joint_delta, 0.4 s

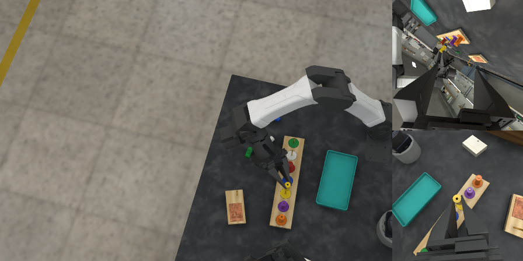R joints 19 35 88 81 48 56, 313 -63 89, -50 54 -67, 73 68 0, 15. L joints 7 -13 130 35 34 -26, 302 141 120, 16 -85 -50, 79 42 -45, 75. Camera 342 571 1801, 13 -40 -91, -98 -17 -7

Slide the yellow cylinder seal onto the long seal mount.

R499505502494500500490
